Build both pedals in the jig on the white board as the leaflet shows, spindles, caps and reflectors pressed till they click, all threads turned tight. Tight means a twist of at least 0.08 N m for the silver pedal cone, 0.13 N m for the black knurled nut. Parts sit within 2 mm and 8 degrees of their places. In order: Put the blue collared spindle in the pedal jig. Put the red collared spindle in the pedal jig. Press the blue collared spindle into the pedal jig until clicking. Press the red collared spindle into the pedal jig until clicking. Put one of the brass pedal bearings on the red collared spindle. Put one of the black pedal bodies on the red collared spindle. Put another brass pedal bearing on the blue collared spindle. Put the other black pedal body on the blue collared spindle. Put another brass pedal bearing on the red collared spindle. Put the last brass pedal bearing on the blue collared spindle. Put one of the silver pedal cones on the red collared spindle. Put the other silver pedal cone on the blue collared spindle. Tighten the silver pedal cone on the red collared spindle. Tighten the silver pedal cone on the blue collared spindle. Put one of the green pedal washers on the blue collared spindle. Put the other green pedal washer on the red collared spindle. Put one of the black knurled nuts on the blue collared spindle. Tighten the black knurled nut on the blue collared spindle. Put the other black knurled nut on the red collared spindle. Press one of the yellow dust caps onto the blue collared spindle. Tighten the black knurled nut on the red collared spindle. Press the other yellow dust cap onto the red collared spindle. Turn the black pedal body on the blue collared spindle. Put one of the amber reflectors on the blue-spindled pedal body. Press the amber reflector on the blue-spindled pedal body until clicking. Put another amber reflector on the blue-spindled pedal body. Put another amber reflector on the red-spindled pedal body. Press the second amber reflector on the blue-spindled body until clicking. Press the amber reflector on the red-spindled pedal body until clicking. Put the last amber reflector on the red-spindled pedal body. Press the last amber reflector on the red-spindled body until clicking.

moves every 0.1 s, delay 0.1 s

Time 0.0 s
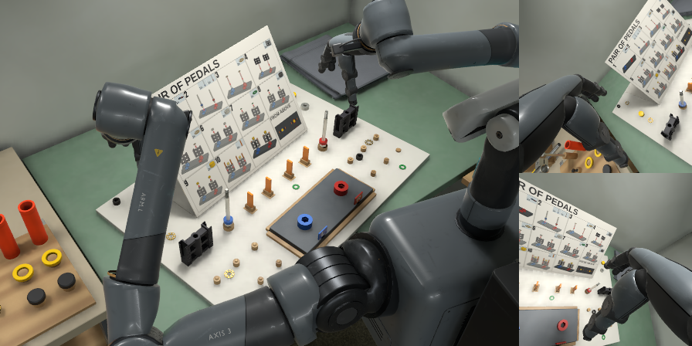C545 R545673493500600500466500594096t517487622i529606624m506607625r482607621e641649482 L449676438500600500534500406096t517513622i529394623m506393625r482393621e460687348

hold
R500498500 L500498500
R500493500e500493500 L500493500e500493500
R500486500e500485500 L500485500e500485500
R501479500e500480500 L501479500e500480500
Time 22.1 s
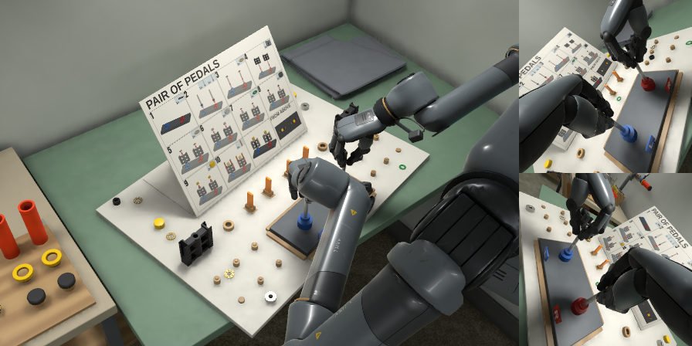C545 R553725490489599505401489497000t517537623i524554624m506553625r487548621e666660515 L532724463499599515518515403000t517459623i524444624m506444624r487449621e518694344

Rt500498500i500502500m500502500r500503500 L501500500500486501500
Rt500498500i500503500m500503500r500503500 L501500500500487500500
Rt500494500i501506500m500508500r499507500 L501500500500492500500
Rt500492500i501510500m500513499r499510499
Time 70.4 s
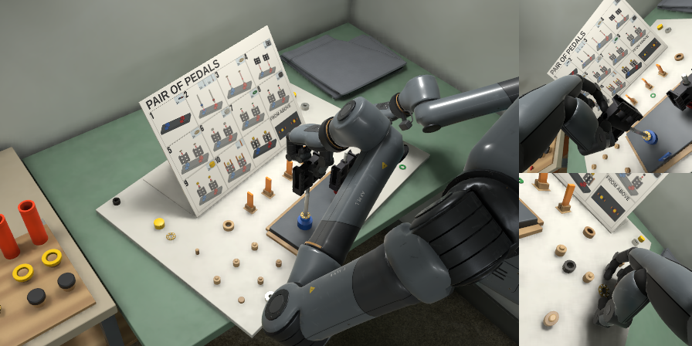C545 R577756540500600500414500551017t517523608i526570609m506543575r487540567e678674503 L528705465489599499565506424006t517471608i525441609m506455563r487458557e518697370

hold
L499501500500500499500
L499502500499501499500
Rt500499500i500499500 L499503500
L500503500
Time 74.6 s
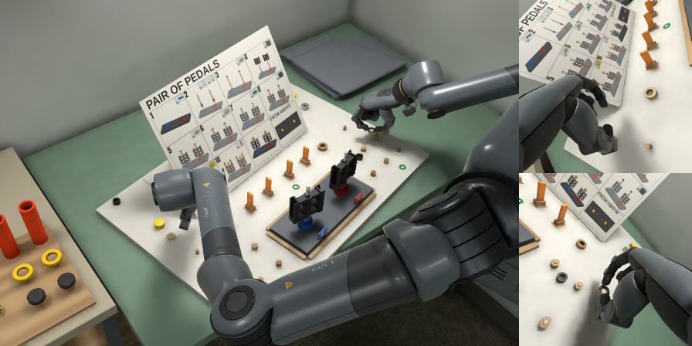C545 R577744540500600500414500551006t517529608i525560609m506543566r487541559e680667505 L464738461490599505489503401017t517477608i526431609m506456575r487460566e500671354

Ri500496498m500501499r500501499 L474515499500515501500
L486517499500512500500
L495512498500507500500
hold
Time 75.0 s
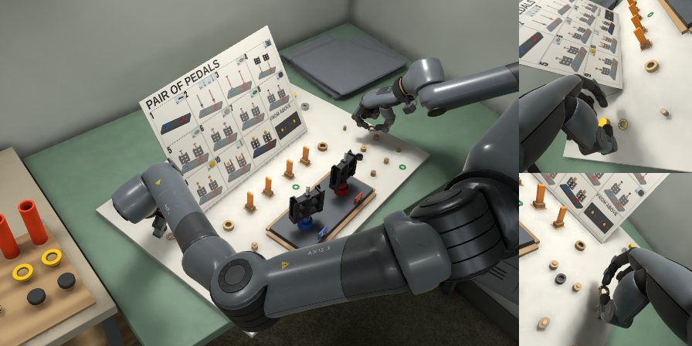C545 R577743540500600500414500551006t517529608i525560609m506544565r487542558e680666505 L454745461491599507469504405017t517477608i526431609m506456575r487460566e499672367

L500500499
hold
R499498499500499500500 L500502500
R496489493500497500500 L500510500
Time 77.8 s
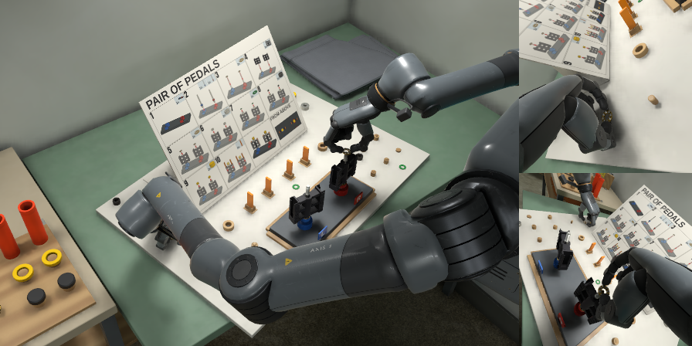C545 R552719492499599490401500514006t517529608i525560609m506544565r487542558e665670512 L454756461490599506468503405009t517472607i525437609m506456575r487460566e502677373

R499511500 Lt500502500i500501500
R499513500 Lt501500499i500502499m500500499r500500499
R500515500 Lt501498499m500500497r500500497
R500510500 Li500502499
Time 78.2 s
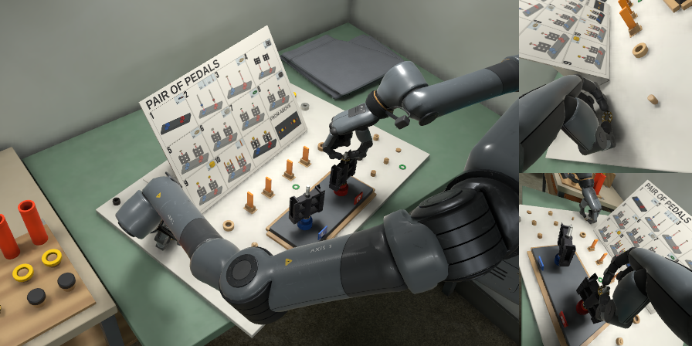C545 R552725491499599490401500514006t517529608i525560609m506544565r487542558e665672511 L454756461489599506468503405008t517472607i525438608m506456574r487460566e502677373

R500503500 Lt500497499i500503499m500500497r500500497
Lt500497499m500500497r500500497
L499500499m500500497r500500497
L499497499i500504499m500500497r500500497
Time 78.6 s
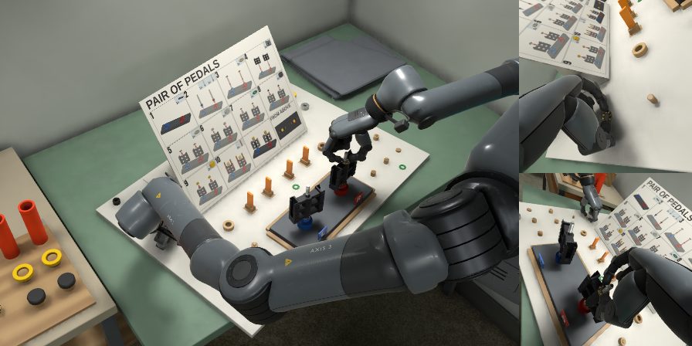C545 R552726491499599490401500513006t517529608i525560609m506544565r487542558e665673510 L454756461489599506468503405007t517471607i525438608m506456570r487460562e502677373

L499493500
L500487500t501498500m500500497r500499499
L500481500t501497500m500499498
L501476500i500503499r500499499e494488489
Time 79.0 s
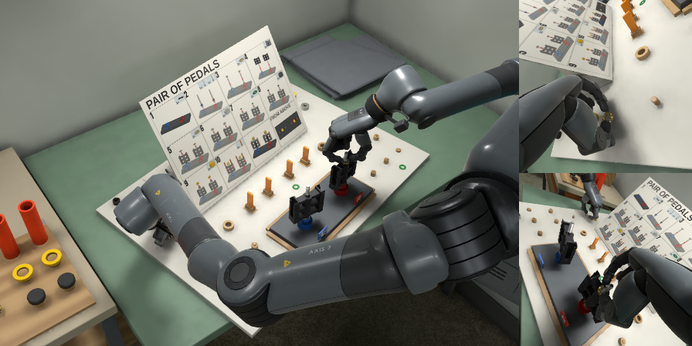C545 R552726491499599490401500513006t517529608i525559609m506544565r487542558e665673510 L454753461489599506468502405006t517471607i525440608m506456566r487459559e501676371

L501474500e493487489
L500482500
L500494500t501496499i500504499
Lr500499500
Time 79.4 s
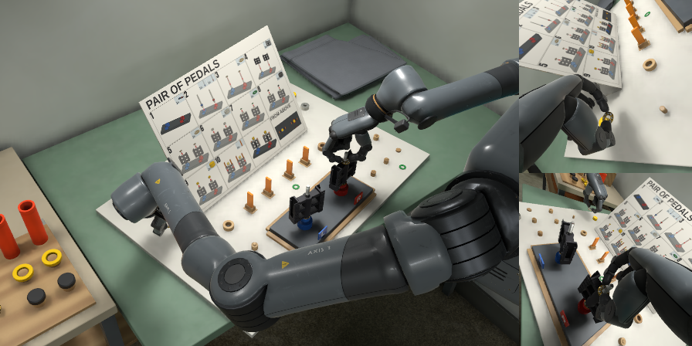C545 R552726491499599490401500513006t517529608i525559609m506544565r487542558e665674510 L454744460489599506468502405006t517471608i525440609m506455566r487459558e499672367

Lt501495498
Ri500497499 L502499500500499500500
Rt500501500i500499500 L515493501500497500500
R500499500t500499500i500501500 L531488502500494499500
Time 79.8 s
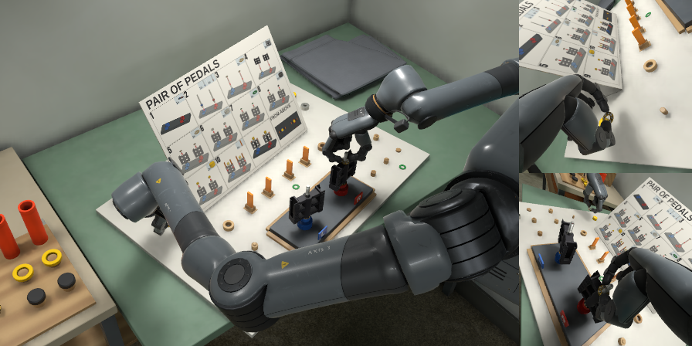C545 R552726492499599490401500513006t517529608i525560609m506544565r487542558e665674510 L455744461489599506469502405006t517470608i525440609m506455566r487458558e499672367

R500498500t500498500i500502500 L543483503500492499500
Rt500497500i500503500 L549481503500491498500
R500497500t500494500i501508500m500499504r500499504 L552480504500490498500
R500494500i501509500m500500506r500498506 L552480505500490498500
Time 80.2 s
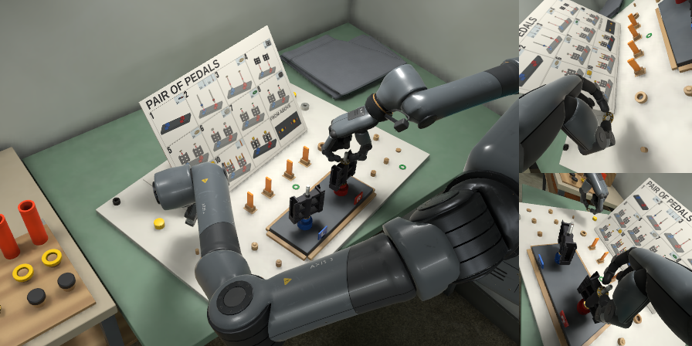C545 R552726491499599490401500513010t517527608i525562609m506544565r487542558e665673511 L474736461491599505481503402006t517470608i525440609m506455566r487458558e499669355

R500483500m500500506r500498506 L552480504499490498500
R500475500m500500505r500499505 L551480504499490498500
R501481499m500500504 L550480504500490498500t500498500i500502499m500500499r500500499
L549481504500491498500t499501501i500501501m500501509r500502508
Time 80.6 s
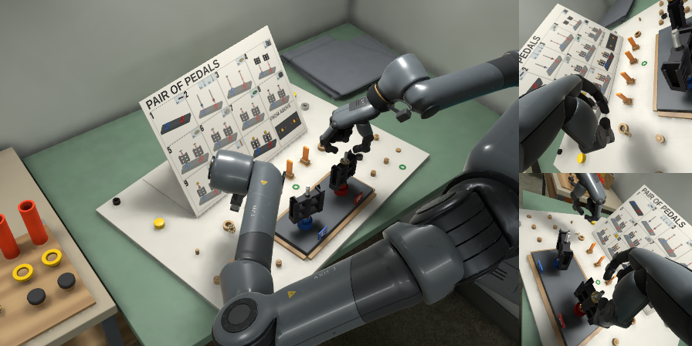C545 R552718492498599490401500514018t517522608i526570609m506544573r487540565e665670512 L496727463492600503496502400000t518466606i525444608m506455566r487458558e501670348

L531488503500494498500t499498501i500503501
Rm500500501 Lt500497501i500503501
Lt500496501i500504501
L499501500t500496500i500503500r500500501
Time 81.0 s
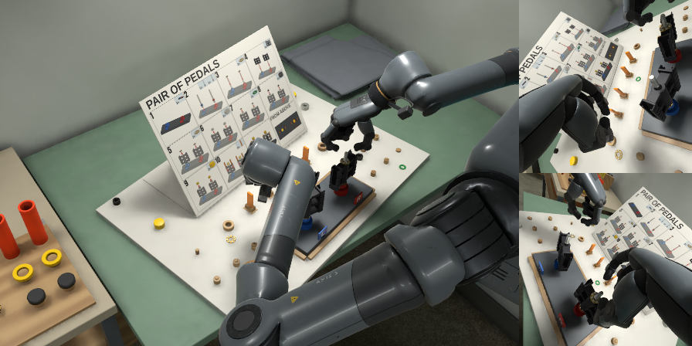C545 R552717491499599490401500513018t517522608i526570609m506544575r487540566e665669512 L507723463494600502503502400000t517464607i524447609m506457574r487460566e502674348

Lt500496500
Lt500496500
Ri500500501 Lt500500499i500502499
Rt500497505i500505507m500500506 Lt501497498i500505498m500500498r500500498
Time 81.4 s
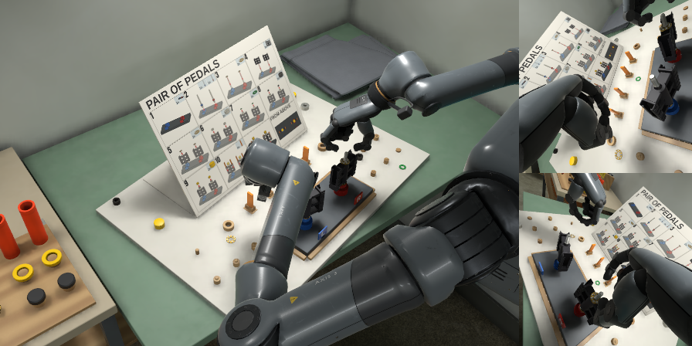C545 R552718491499599490401500513018t517522608i526570609m506544575r487540566e665669512 L507723463494600502503502400000t517460608i524448609m506456575r487460567e502674348

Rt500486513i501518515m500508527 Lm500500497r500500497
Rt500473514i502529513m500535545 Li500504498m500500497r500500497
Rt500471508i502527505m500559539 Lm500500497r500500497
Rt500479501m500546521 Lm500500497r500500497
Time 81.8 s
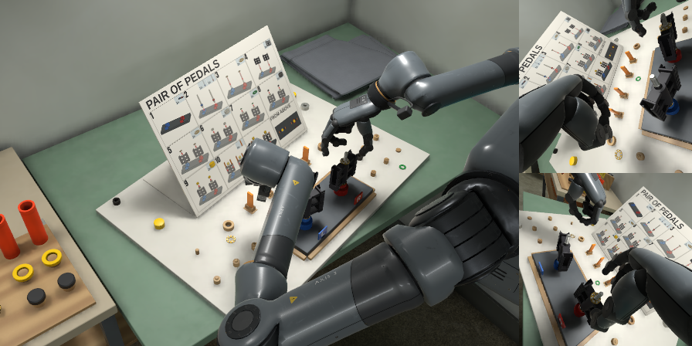C545 R552718491499599490401500513061t517502623i528596625m506563615r487540566e665669512 L507723463494600502503502400000t517461607i524450609m506456572r487460564e502674348

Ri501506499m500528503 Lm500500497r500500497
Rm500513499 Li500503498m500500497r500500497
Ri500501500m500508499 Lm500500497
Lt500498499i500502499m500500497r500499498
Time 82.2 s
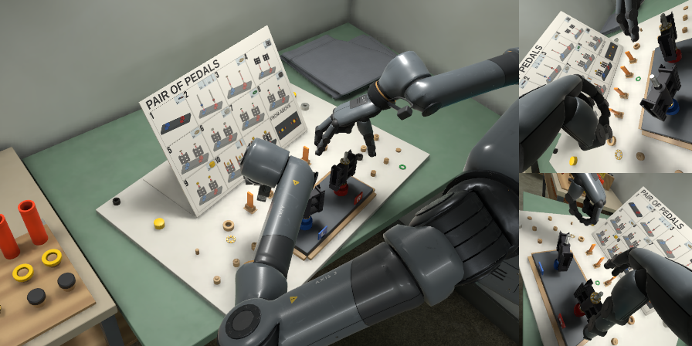C545 R552718491499599490401500513096t517487622i529606623m506605624r487540566e665669512 L507723463494600502503502400000t517461607i524450609m506456568r487460560e502674348

Lt500499499i500501499m500499499r500499500
Lm500500501r500499501
R500500503t500509502i500498501m500497500 L499501500500501500500m500500502
R501502517500501500500t500515502i499492501m500491500 L495506498500508500500t500503500i500496500m500500503r500500502
R502505533501502500500t500517501i499489501m500487500 L491511497501515501500t500511502i501486501m500500505r500501505
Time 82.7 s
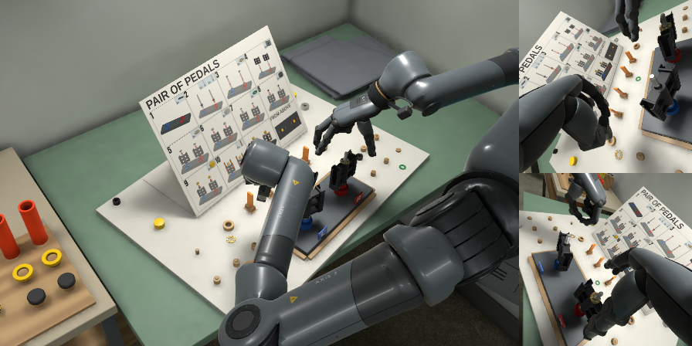C545 R552718492499599490401500513096t517489622i529606624m506606624r487540566e665669512 L507723463494600502503502400000t517461607i524450609m506456567r487458560e502673348

R502508545501503500500t500512500i499489500m500487500 L489514497501518501500t500516501i502481501m500500506r500501506
R503509551501503500500t500511500i499488500m500487500 L488514496501519501500m500500505r500501505
R503508554501503500500t500512500i499488500m500488500 L488514496501519501500m500500503
R503508554501503499500t500511500i499488500m500488500 L488514496501519501500i500498499
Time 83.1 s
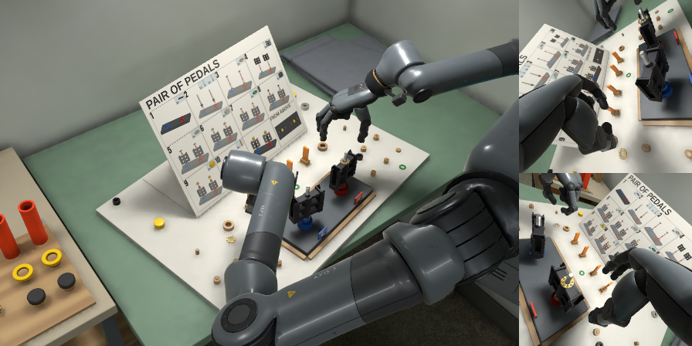C545 R553721509498600491401500517066t517507624i528591625m506590624r487540566e668664513 L502729462494600505478503403014t517475608i526432610m506456573r487460566e500669348

R503508554501504499500t500506500i499488500m500488500 L488515496500519501500
R503508554502504500500t500503500i499489500m500489500 L488514497500519501500
R502508553502503500500t500502500i500495500m500495500 L489514497500519501500
R502509553502503500500t500503500i500496500m500497500 L489514496500520501500
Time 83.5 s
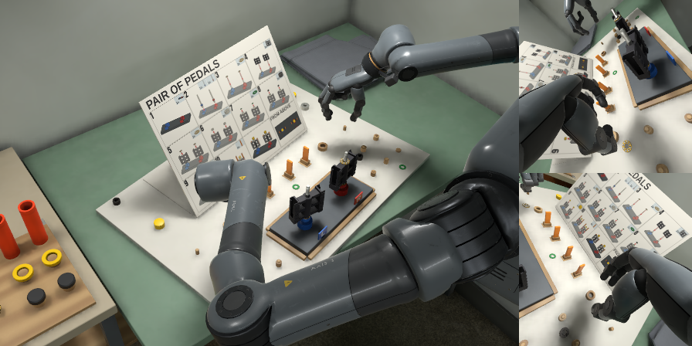C545 R555724533499600492402501522041t517517624i526575625m506575624r487540566e666662515 L497735461494600508451504413018t517478608i526430609m506456575r487460567e499667351

R498510552502504500500t500503500 L489513496501520501500
R494512551502505499500t500501500 L489514496501519500500
R486515547502506499500t500506499i500496499m500496499r500500498 L488515496500519500500
R478518543503507499500t500502500i500499500m500499500r500500501 L488513497500518501500
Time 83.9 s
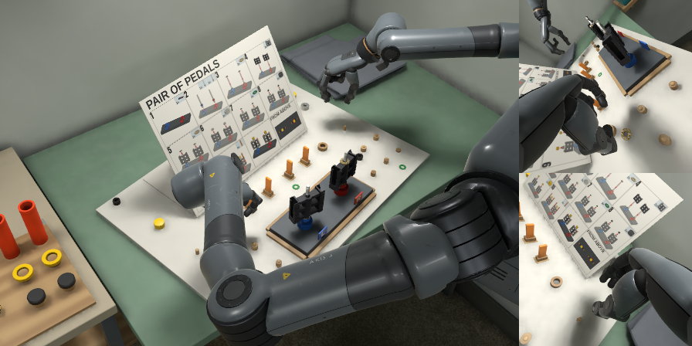C545 R554728556499600494404501527035t517520624i526572625m506572624r487540566e658665517 L492741459495599510428504430018t517478608i526430609m506456575r487460567e498670358

R470520535503508499500i500501500r500500501 L493508498501511501500
R467520526503508499500 L498503499
R470516519504507500500
R477511513504505500500m500501500
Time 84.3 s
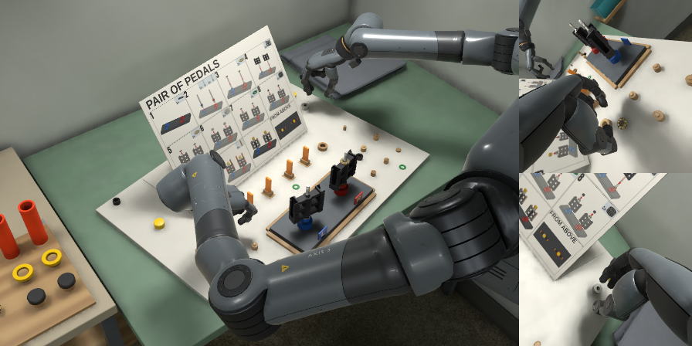C545 R543737572500600496407502538032t517522624i526571625m506571624r487540567e639671517 L489745459496599512418504444018t517478608i526430609m506456575r487460567e499672363

R487506507
R495502502501501500500
hold
hold
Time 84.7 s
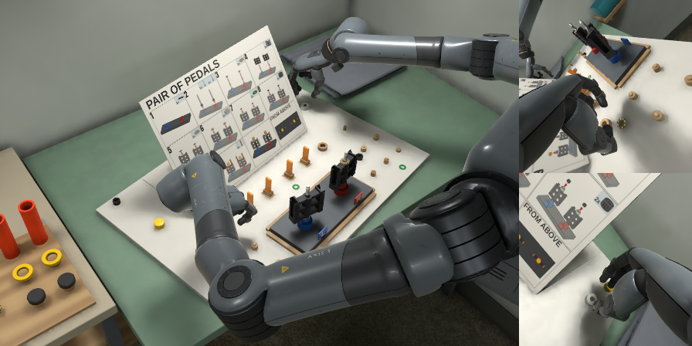C545 R537740576500600499409501542033t517522624i526572625m506572624r487540567e630673516 L489745458496599512418504443018t517478608i526430609m506456575r487460567e499672363

R501509499 L499509500499501500500
R501518499 L499518500
R501522500 L500522500
R500519500 L500520500
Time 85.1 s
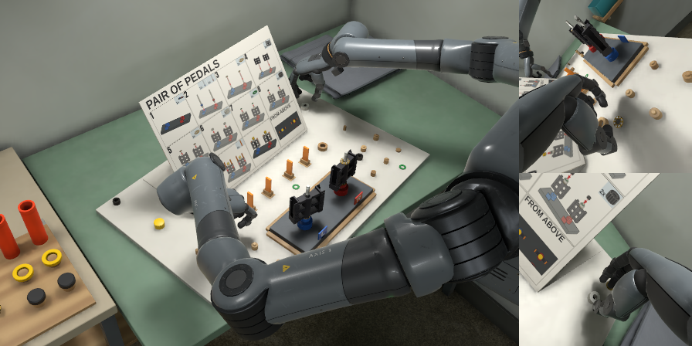C545 R537744575500600499409500542033t517522624i526572625m506572624r487540567e629675515 L489749458496599511417503444018t517478608i526430609m506456575r487460567e499673365

R500515500 L500516500
R500511499 L500511500
R501505500
L500502500
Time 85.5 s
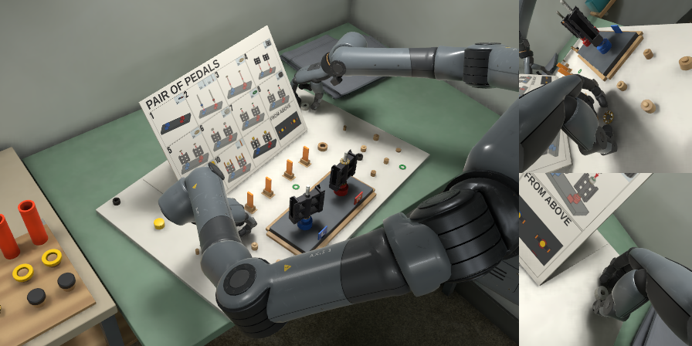C545 R537751575500600499409500542033t517522624i526572625m506572624r487540567e626677513 L489756459496599511417503444018t517478608i526430609m506456575r487460567e501677367

R500500500 Lt501500500e499497500
hold
hold
hold
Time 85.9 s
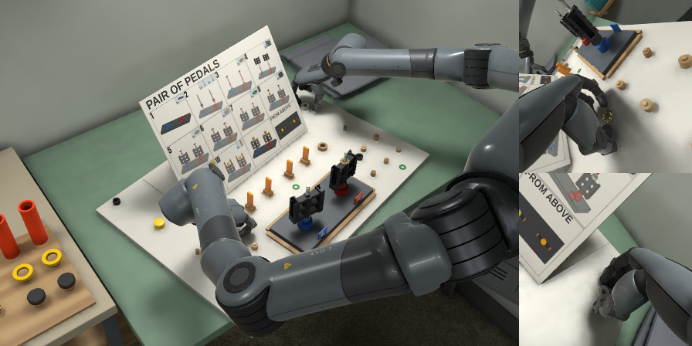C545 R537751575500600499409500542033t517522624i526572625m506572624r487540567e626677513 L489756459496599511417503444017t517477607i526430608m506456575r487460567e501676367

Li500500501
Lt500495500i499504500
hold
Li500505500
Li499504500
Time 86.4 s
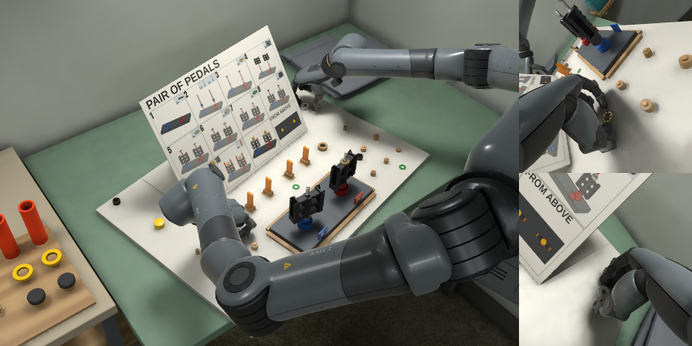C545 R537751575500600499409500542033t517522624i526572625m506572624r487540567e626677513 L489756459496599511417503444012t517474607i526433608m506456575r487460567e501676367

Lt500498500i499504500
Lt500498500i499504500
Lt500497500i499504500
Lt500497500i499504500
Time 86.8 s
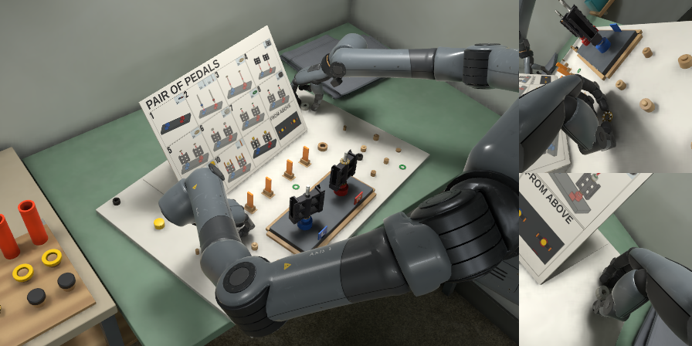C545 R537751575500600499409500542033t517522624i526572625m506572624r487540567e626677513 L489756459496599511417503444009t517472607i525438609m506456575r487460567e501676367

Lt501499500i500501500r500500499
Lt501498499i500502499m500500497r500500497
L500499500i500502498
L500495500t501496499i500504498m500500497r500500497
R500500500 L500489500m500500497r500500497
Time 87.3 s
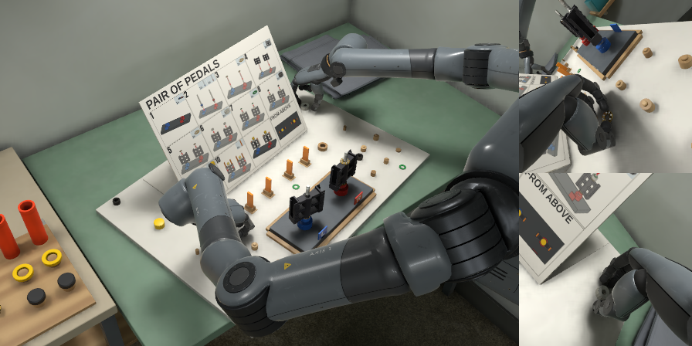C545 R537751575500600499409500542033t517522624i526572625m506572624r487540567e626677513 L489756459496599511417503444007t517471607i525439608m506456572r487460564e501676367

L500484500
L500479500m500500497r500500497
L501474500
L500477500i500503499m500500497r500499498
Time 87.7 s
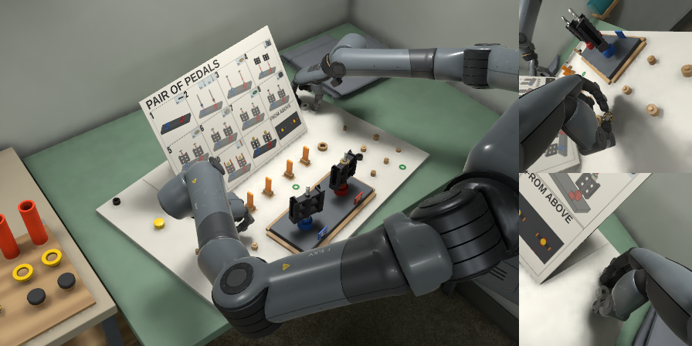C545 R537751575500600499409500542033t517522624i526572625m506572624r487540567e626677513 L489750459496599511417503444007t517471608i525439608m506456569r487460561e499673365

L500488500
hold
Li500504499m500499498r500499499
hold
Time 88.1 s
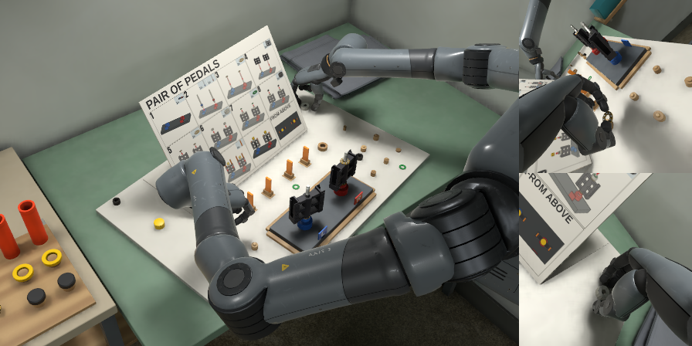C545 R537751575500600499409500542033t517522624i526572625m506572624r487540567e626677513 L489744459496599511417503444007t517471608i525439609m506456566r487459559e498671363

L502495501500496500500
L506485501500489501500
L512480501500484501500
L519482502500483500500e498487479
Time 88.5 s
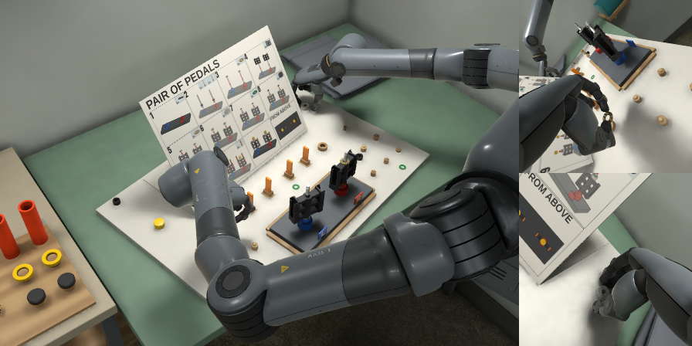C545 R537751575500600499409500542033t517522624i526572625m506572624r487540567e626677513 L490741459495599510422502438007t517471608i525440609m506455565r487458558e498670360

L523485504500482500500
L525484505500482501500
L526484504500482500500
L527484504500481500500
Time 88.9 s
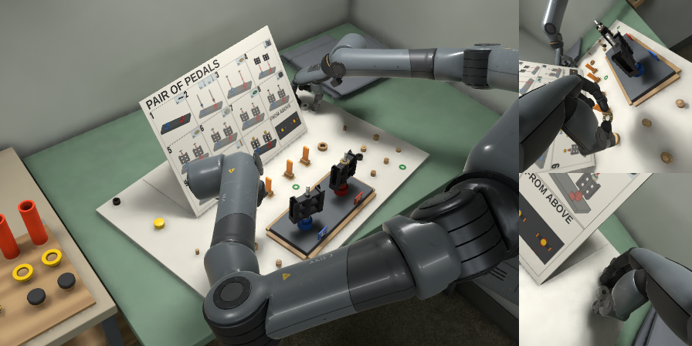C545 R537751575500600499409500542033t517522624i526572625m506572624r487540567e626677513 L499734460491599508441502420007t517471608i525440609m506455565r487458558e498665352

L527484504501481500500
L526485504500482500500
L525484505500482500500
L526484505500481500500
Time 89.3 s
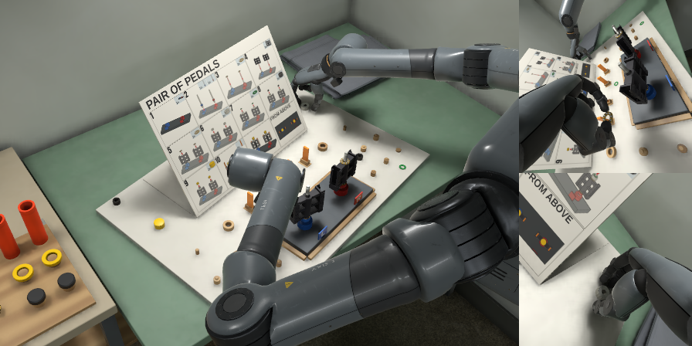C545 R537751575500600499409500542033t517522624i526572625m506572624r487540567e626677513 L510726461490599506464502407007t517471608i525440609m506455565r487458558e499666348

L526484505500481501500
L525484505500482501500
L524485505500482500500
L523486504500481500500
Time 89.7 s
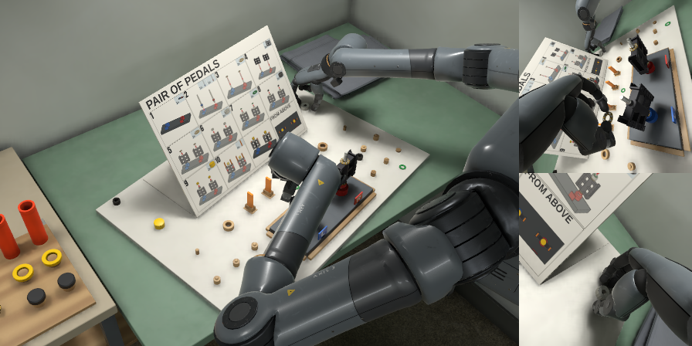C545 R537751575500600499409500542033t517522624i526572625m506572624r487540567e626677513 L521719463488599503491502400007t517471608i525440609m506455565r487458558e502673350

L519492503500482501500
L514502503500484501500
L508507502500488501500
hold
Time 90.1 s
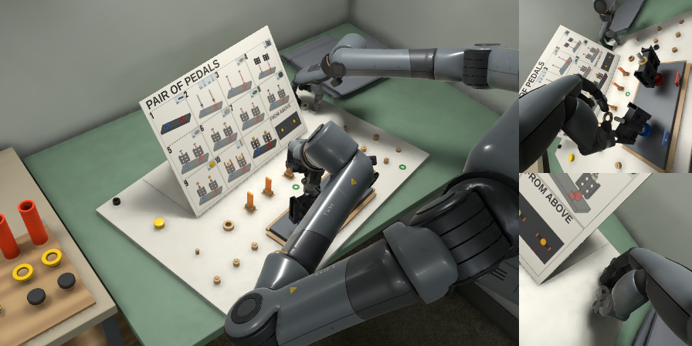C545 R537751575500600499409500542033t517522624i526572625m506572624r487540567e626677513 L529716465487599500518502402007t517471608i525440609m506455565r487458558e505681357

hold
L500500500500500500500
hold
hold
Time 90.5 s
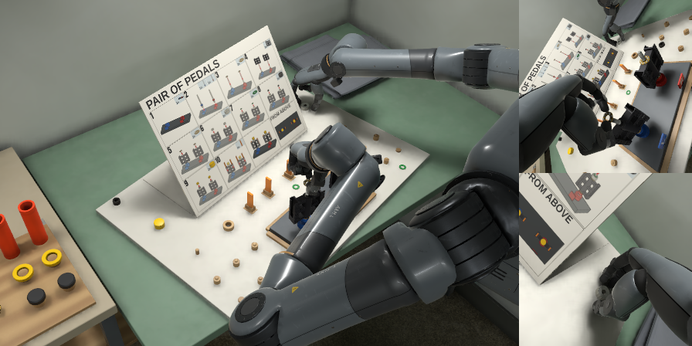C545 R537751575500600499409500542033t517522624i526572625m506572624r487540567e626677513 L530717465487599499523502403007t517471608i525440609m506455565r487458558e506683359

L500501500
L499502499501501501500
L500503499
L500504500
L500505500
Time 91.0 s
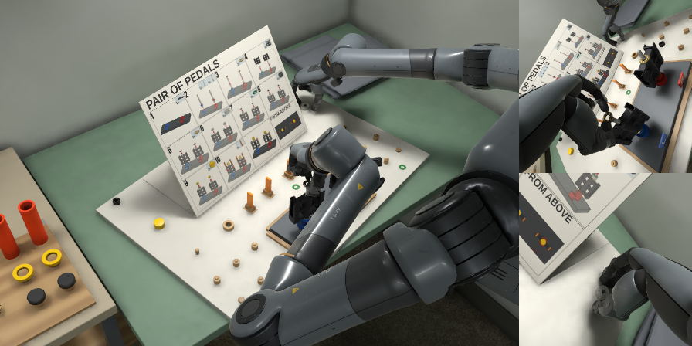C545 R537751575500600499409500542033t517522624i526572625m506572624r487540567e626677513 L530718465486599500522503403007t517471608i525440609m506455565r487458558e506683358

L500507500
L500509500
L500511500
L500513499
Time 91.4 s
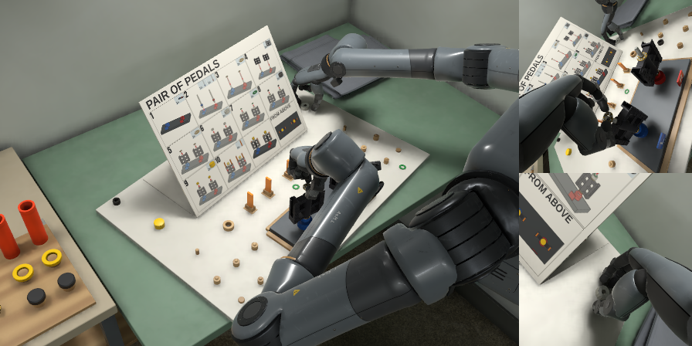C545 R537751575500600499409500542033t517522624i526572625m506572624r487540567e626677513 L530721465486599500522503403007t517471608i525440609m506455565r487458558e507684358

L500514499
L500510500
hold
hold
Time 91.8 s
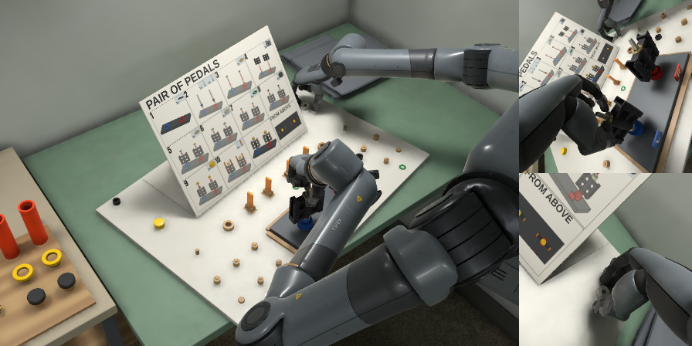C545 R537751575500600499409500542033t517522624i526572625m506572624r487540567e626677513 L530726465486599500522503403007t517471608i525440609m506455565r487458558e508686357

hold
L500499500t500498499i500502499
Lt501500500i500501500
L500498500t500501500i500499500
Lt500502500i500498500
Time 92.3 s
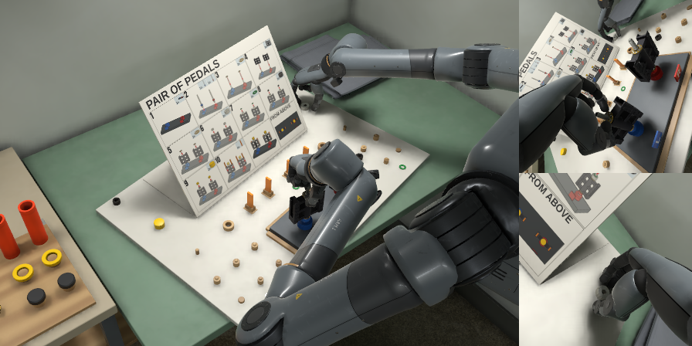C545 R537751575500600499409500542033t517522624i526572625m506572624r487540567e626677513 L530726465486599500522503403007t517471608i525440609m506455565r487458558e508686357

L500497500t500503500i501497500
L500494500t500507500i501491500m500501504r500501504
L500484500t500505500m500500506r500501505
L500476500m500500506r500501505
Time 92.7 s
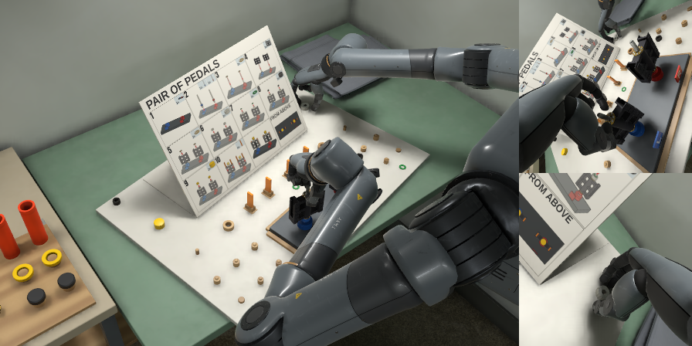C545 R537751575500600499409500542033t517522624i526572625m506572624r487540567e626677513 L530724465486599500522503403013t517475608i526435609m506455566r487458559e508686357

L500482500m500500506r500501504
L500493500t500499500r500501503
Lr500500502
Lm500500501
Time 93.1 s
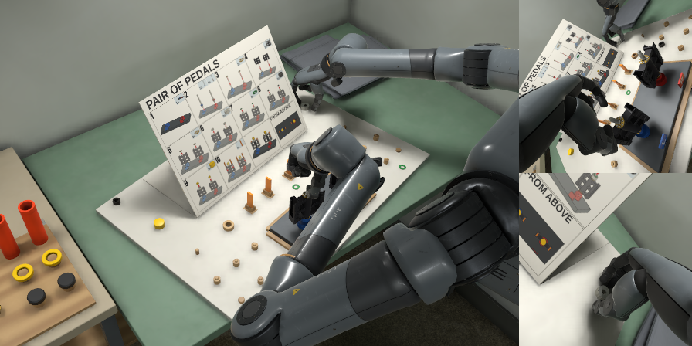C545 R537751575500600499409500542033t517522624i526572625m506572624r487540567e626677513 L530717465486599500522503403018t517478608i526430609m506456573r487460565e506684358

Lr500500501
Lt500502504i500496506m500500505
Lt500511512i501485514m500495523
Lt500525515i502473514m500471543
Lt500530509i503471506m500446542
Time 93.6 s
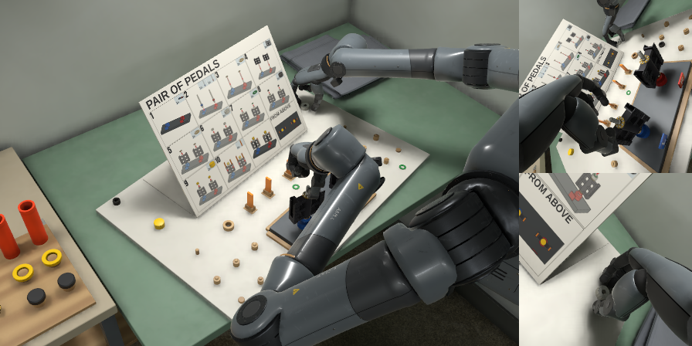C545 R537751575500600499409500542033t517522624i526572625m506572624r487540567e626677513 L530717465486599500522503403031t517484616i527419621m506455591r487460567e506684358

Lt500524502i502482500m500449524
Li501492499m500464506
Lm500484500
hold
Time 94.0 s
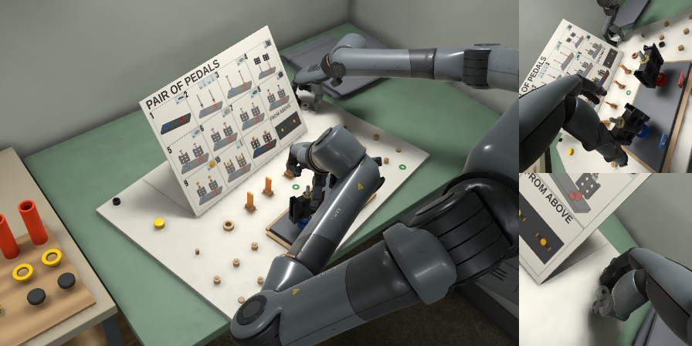C545 R537751575500600499409500542033t517522624i526572625m506572624r487540567e626677513 L530717465486599500522503403096t517513622i529394623m506397625r487460567e506684358

hold
hold
R500501500
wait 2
Rt500503500i500498500m500498500 L492504495500503499500t500497501i500502501m500503500
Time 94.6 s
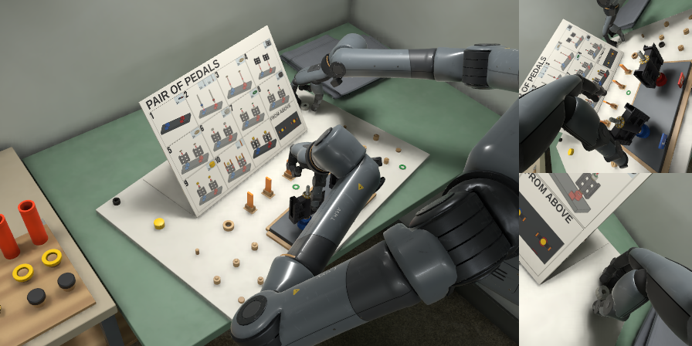C545 R537751575500600499409500542033t517522624i526572625m506572624r487540567e626677513 L530717465486599500522503403096t517513622i529394623m506393625r487460567e506684358

Rt500505500i500495500m500496500 L484509489500507498500t500492502i499508501m500508500
Rt500506500m500496500 L478512485500510498500t500489502i499511501m500511500
Rt500506500i500495500m500496500 L475514483499511498500t500489501i499512500m500511500
Rt500506499i500495500m500496500 L474515481499512497500t500488500i499511500m500512500
